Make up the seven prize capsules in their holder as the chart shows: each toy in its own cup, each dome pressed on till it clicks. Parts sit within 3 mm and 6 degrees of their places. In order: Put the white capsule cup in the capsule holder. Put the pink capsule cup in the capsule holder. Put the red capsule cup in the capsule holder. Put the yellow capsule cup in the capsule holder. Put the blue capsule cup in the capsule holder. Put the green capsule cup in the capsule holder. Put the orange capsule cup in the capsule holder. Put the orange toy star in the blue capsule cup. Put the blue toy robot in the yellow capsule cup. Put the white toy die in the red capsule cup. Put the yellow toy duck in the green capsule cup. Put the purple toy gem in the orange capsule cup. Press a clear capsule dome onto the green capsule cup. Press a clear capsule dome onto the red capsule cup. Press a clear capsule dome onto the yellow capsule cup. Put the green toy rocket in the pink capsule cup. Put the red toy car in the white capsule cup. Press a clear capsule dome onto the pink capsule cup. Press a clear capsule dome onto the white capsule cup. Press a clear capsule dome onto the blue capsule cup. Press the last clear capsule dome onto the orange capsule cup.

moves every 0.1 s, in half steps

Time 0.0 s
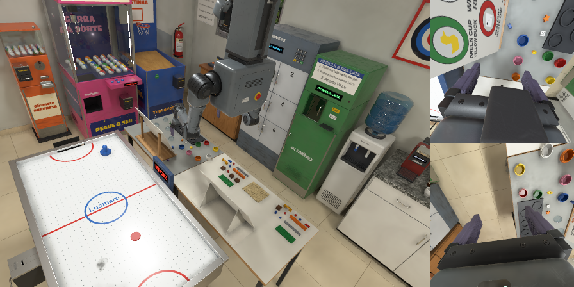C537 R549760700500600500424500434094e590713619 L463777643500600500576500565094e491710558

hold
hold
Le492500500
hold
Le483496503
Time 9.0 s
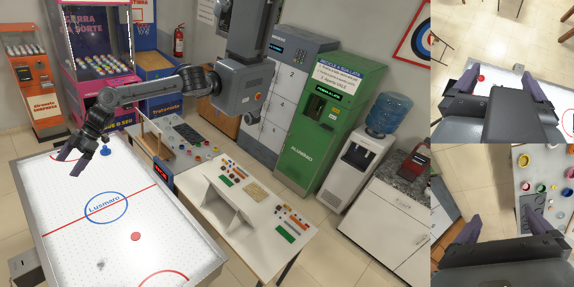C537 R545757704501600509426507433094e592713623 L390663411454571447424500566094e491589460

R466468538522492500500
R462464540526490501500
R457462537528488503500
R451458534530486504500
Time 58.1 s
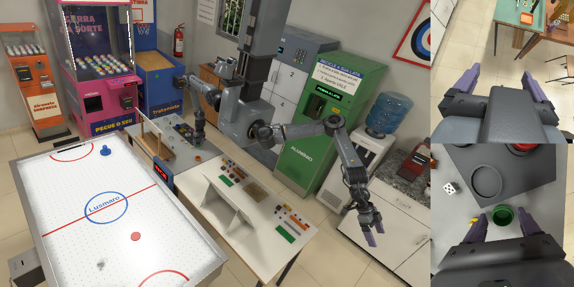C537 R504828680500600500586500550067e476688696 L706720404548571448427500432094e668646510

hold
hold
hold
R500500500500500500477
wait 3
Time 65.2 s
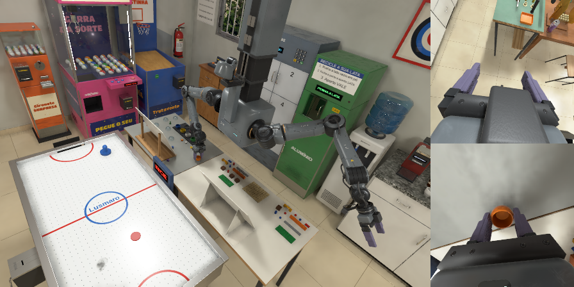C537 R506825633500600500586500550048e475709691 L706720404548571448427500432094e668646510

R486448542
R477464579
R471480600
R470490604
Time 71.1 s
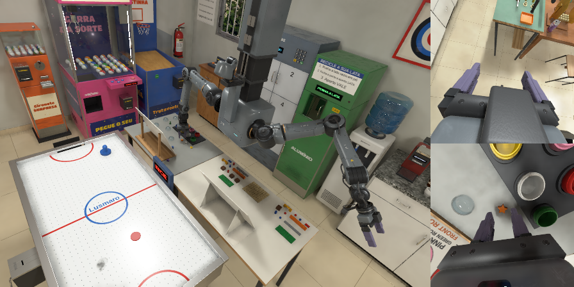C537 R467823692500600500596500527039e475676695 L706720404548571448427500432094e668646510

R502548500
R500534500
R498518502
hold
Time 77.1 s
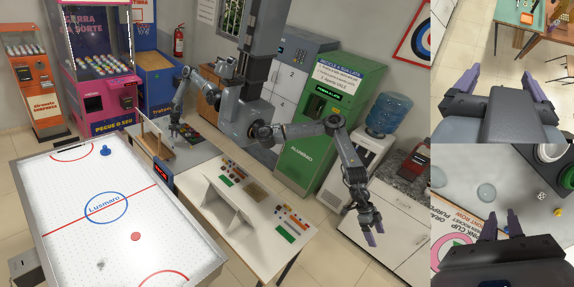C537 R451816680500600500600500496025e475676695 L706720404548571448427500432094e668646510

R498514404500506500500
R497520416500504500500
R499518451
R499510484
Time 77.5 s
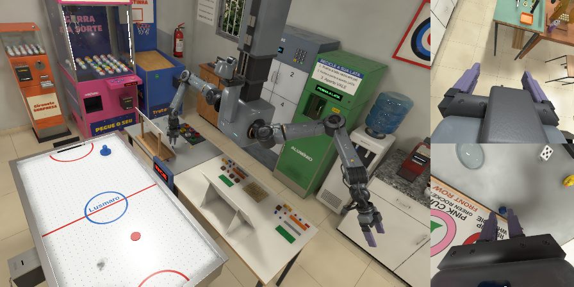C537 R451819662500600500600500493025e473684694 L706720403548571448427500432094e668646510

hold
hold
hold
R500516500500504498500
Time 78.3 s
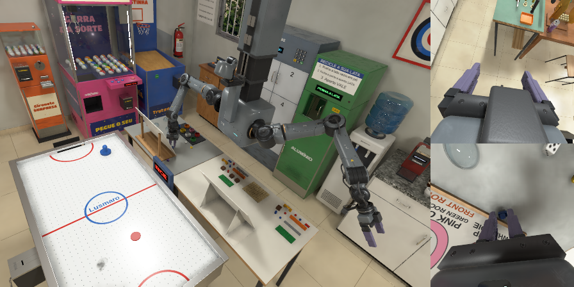C537 R451826662501600500599499489025e472690693 L706720404548571448427500432094e668646510

hold
hold
hold
R500500500500500502484
hold
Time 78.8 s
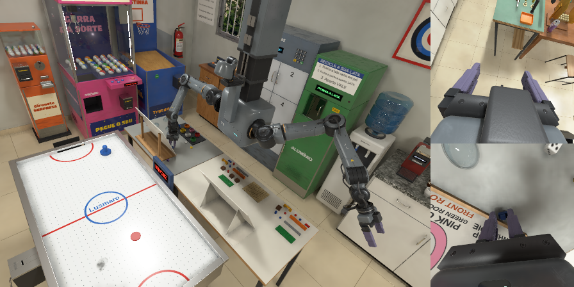C537 R451826662500600500599500489025e472691693 L706720404548571448427500432094e668646510

R500500502500500500500
hold
hold
hold
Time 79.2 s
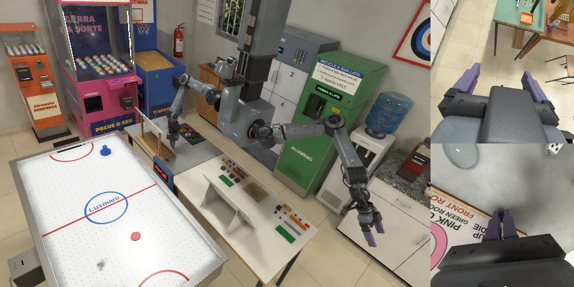C537 R451826663500600500599500489011e472691693 L706720404548571448427500432094e668646510

R501490506500490500500
R505470519500474500497
R509464536500454500500
R513472551500438500500
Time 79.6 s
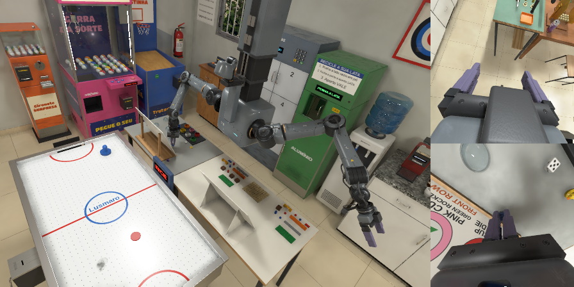C537 R452821667500600500600500509011e473684694 L706720404548571448427500432094e668646510

R515480560500430500500
R517482562500428500500
R516484564500426500500
R516486564500426500500
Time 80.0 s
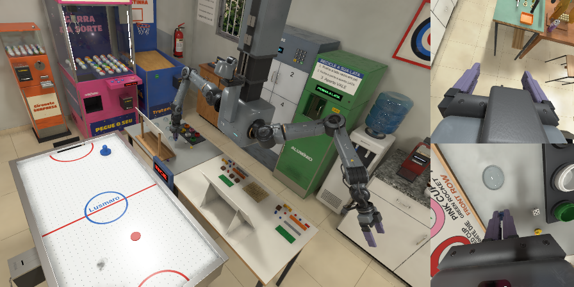C537 R455817680500600500580500560011e474675694 L706720404548571448427500432094e668646510

R515486562500428500500
R514488564500428500500
R516490564500428500500
R516490564500426500500
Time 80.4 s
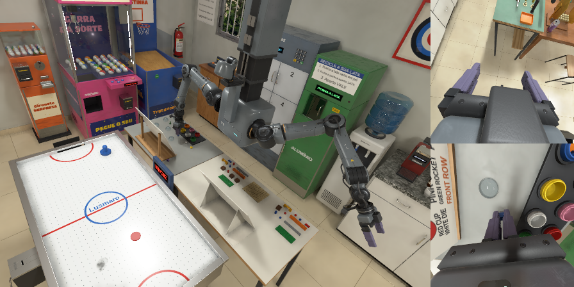C537 R458815693500600500543500590011e474670694 L706720404548571448427500432094e668646510

R516490564500426500500
R516490564500428500500
R516492564500428500500
R516496564500426500500
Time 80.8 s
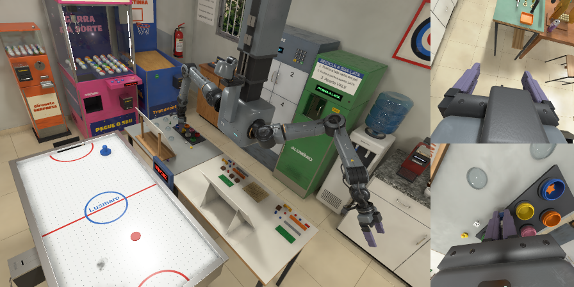C537 R462812707500600500489500599011e473669693 L706720404548571448427500432094e668646510

R516500564500428500500
R515508560500430500500
R512512545500444500500
R505510519500474500500
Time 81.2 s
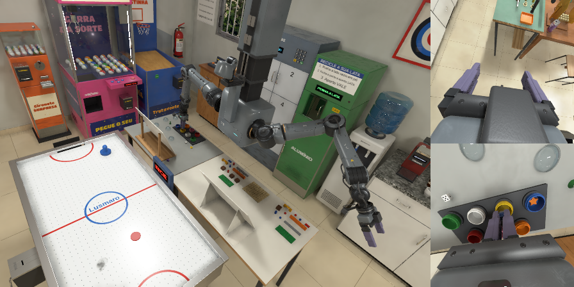C537 R465814721500600500436500577011e473673693 L706720404548571448427500432094e668646510

R499506504
hold
R500500500
hold
hold
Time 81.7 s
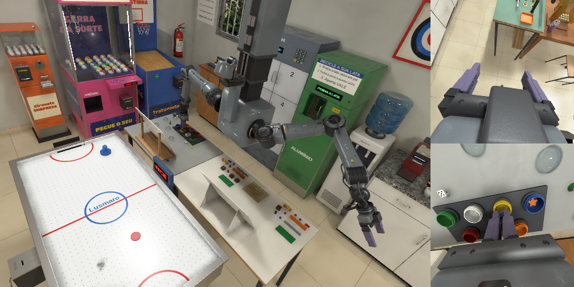C537 R465814722500600500435500576011e473674693 L706720404548571448427500432094e668646510

R500514500
R500528500
R502532498
R500528500
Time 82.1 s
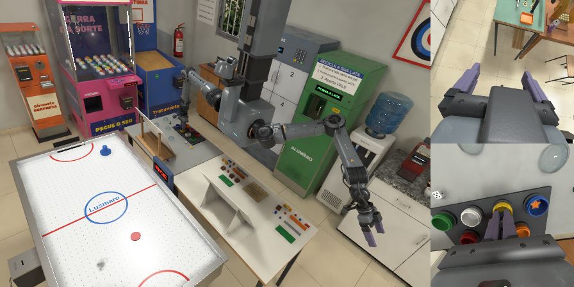C537 R465819722500600500435500576011e473678694 L706720404548571448427500432094e668646510

R500516502
hold
hold
hold
hold
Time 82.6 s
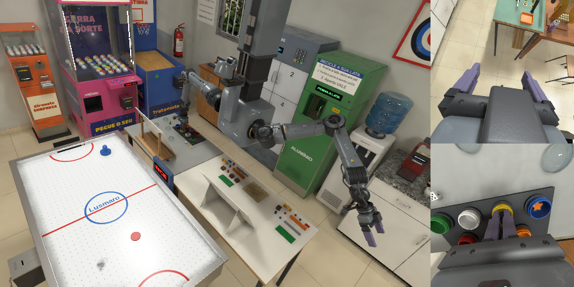C537 R465821722500600500435500576011e474680694 L706720404548571448427500432094e668646510

R500500500500498500518
hold
hold
hold
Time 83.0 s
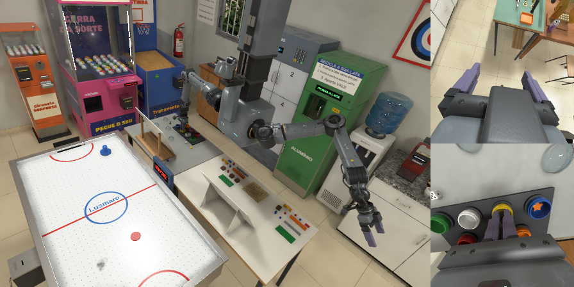C537 R465821722500600500434500575017e474680694 L706720404548571448427500432094e668646510

hold
hold
R500498500
R500490500
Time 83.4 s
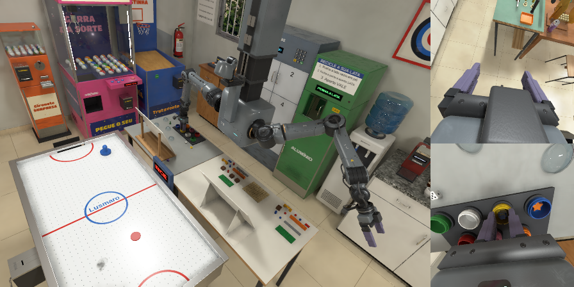C537 R465821722500600500434500575029e473680694 L706720404548571448427500432094e668646510

R500482500
hold
hold
R500500498
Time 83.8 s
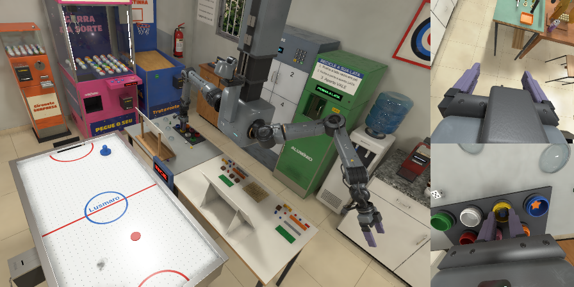C537 R466819722500600500434500575029e473678694 L706720404548571448427500432094e668646510

hold
R501498496500500500503
R506488477500498500500
R513480452500496500500
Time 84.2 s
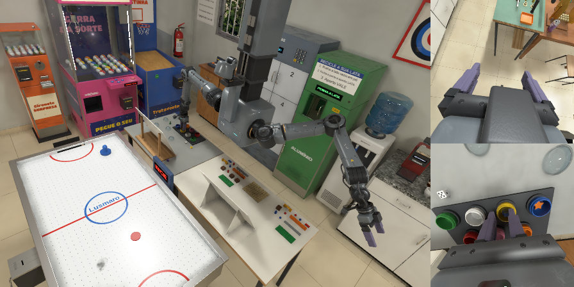C537 R466817718500600500433500575029e473676694 L706720404548571448427500432094e668646510

R522484425500494500500
R530492406500492500500e503472496
R531498398500492500500
R531504400500492500500
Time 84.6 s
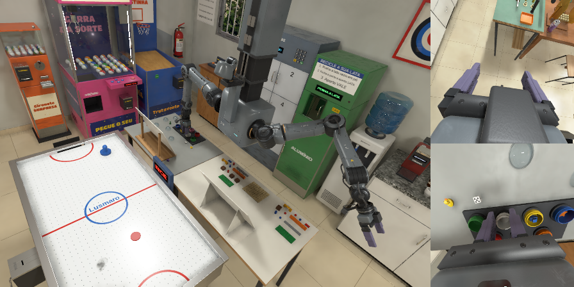C537 R473815698500600500429500571032e473670692 L706720404548571448427500432094e668646510

R528516407500492500500
R525524419500492500500
R515520452
R503512484
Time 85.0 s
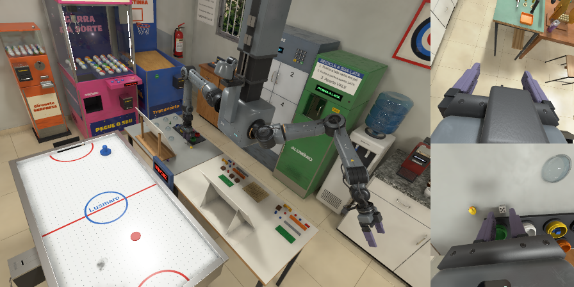C537 R477819684500600501426499567032e473674693 L706720403548571448427500432094e668646510

R500504502
hold
hold
R500500500
R500504500
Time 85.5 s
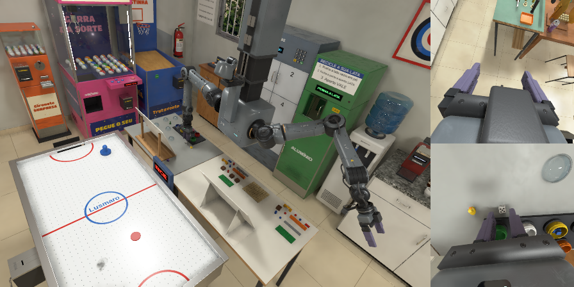C537 R477820684500600500426499568032e473674693 L706720404548571448427500432094e668646510

R502522500
R504538501
R502540500
R500530500
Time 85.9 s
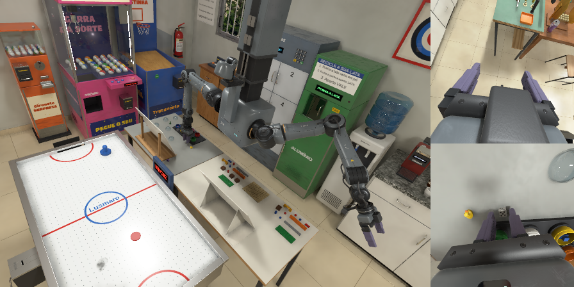C537 R478826684500600500426500568032e473681694 L706720404548571448427500432094e668646510

R500516500
hold
hold
hold
R498500500500500500483
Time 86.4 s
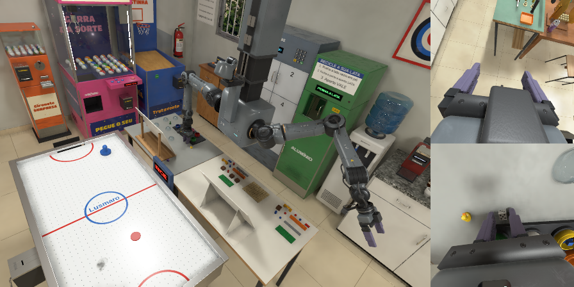C537 R478828684500600500426499568032e473683694 L706720404548571448427500432094e668646510

hold
R500500500
hold
hold
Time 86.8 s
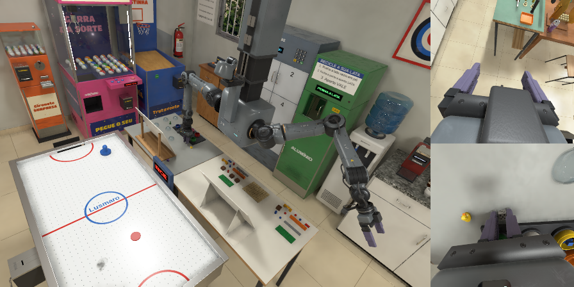C537 R477828684500600500426499568017e473683694 L706720404548571448427500432094e668646510

hold
hold
hold
R500486500500500500497
R500462500
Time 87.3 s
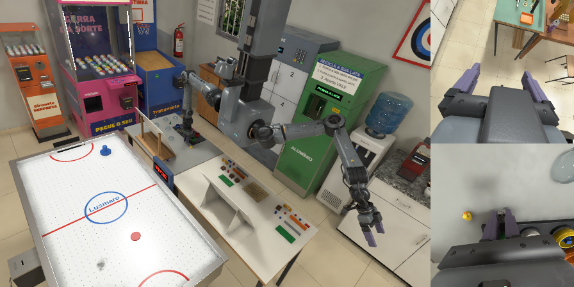C537 R478826684500600500426499568017e473682694 L706720404548571448427500432094e668646510

R508448514500502500497
R526448533498504500497
R545458553498506498500
R555470565500508500500
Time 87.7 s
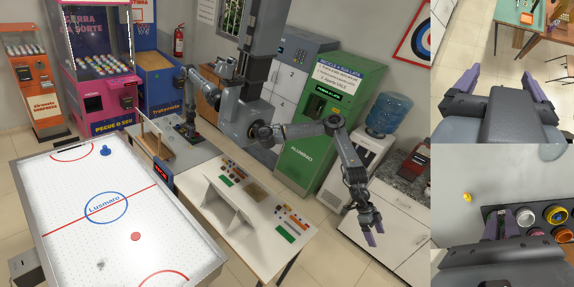C537 R484816693500600500429500570017e472671692 L706720404548571448427500432094e668646510

R558482570500508500500
R561488575500508500500
R556498570500508500500
R550512560500506500500
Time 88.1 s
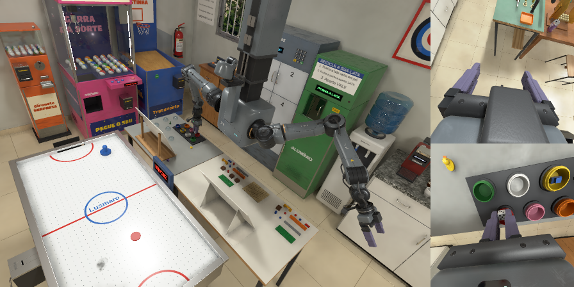C537 R497814708500600500433500574017e473673693 L706720404548571448427500432094e668646510

R535516541500504500500
R515512517
R504506503
hold
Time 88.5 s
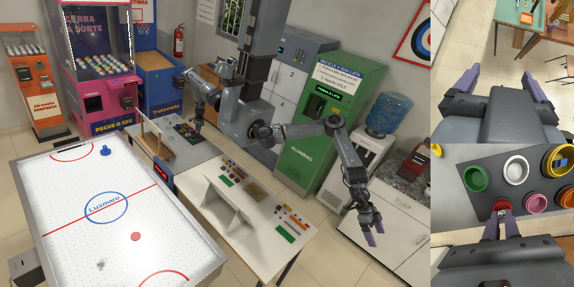C537 R500816712500600500434500575017e474678695 L706720404548571448427500432094e668646510

hold
R500510502
R500520502
R500522500
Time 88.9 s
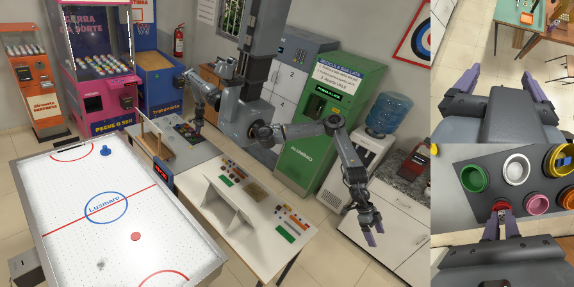C537 R500819712500600500434500575017e475680695 L706720404548571448427500432094e668646510

R500518500
R500510500
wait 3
R500500500500500500518
hold
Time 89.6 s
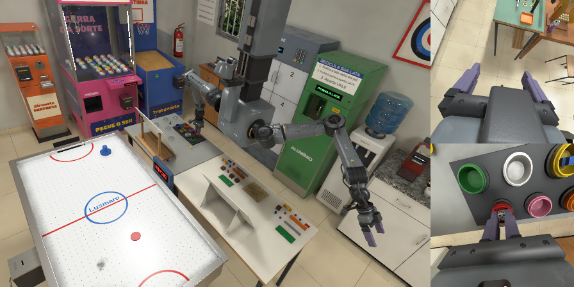C537 R500821712500600500434500575017e475682696 L706720404548571448427500432094e668646510

hold
hold
hold
hold
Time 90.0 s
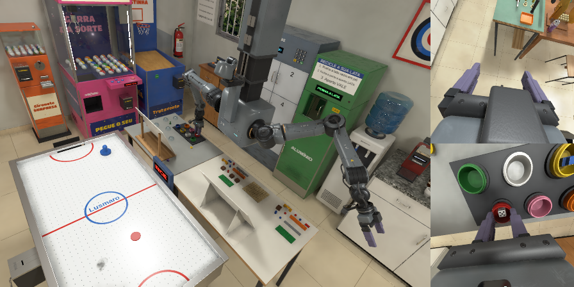C537 R500821712500600500434500575035e475682696 L706720404548571448427500432094e668646510

R500494500
R500486500
R500484500
hold
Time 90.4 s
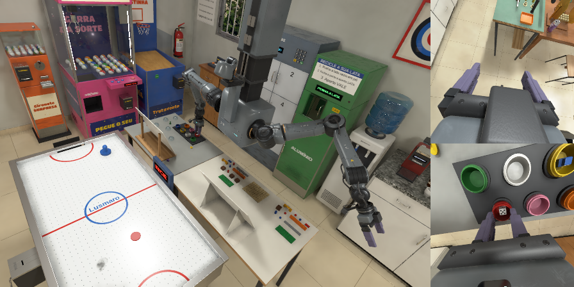C537 R500819712500600500434500575035e475680695 L706720404548571448427500432094e668646510

hold
hold
R495490481503504496491
R491480460508506491500
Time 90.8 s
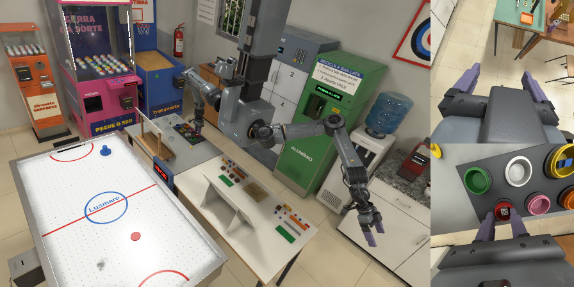C537 R500818711501600501435500576035e474678695 L706720404548571448427500432094e668646510

R486480436511506486500
R484488422511506484500
R486494414512506482500
R484496412512508482500
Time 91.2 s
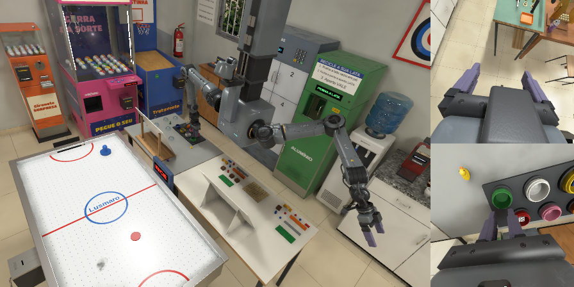C537 R496815692514598510439501579026e472671692 L706720404548571448427500432094e668646510

R482500409514508482500
R484506412514508482500
R484514422514508482500
R488520435511506484500
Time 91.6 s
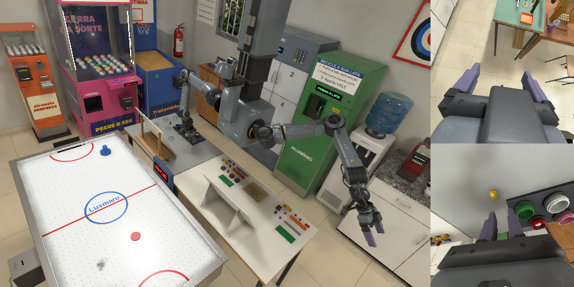C537 R493816674527595518444500583026e472681693 L706720404548571448427500432094e668646510

R493516462
R498510489503500496500
hold
hold
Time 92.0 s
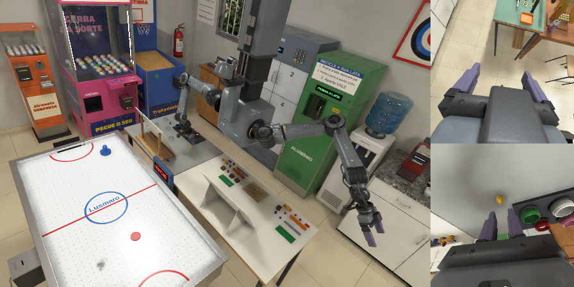C537 R492818671530593520445500583026e472688693 L706720404548571448427500432094e668646510

hold
R500520498500502500500
R500540498500504500500
R503542496
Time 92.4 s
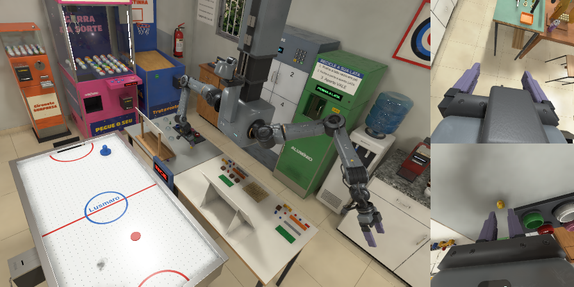C537 R492824670531593519446500584026e473692693 L706720404548571448427500432094e668646510

R500530498
R498516500
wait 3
R500500500500500500482
hold
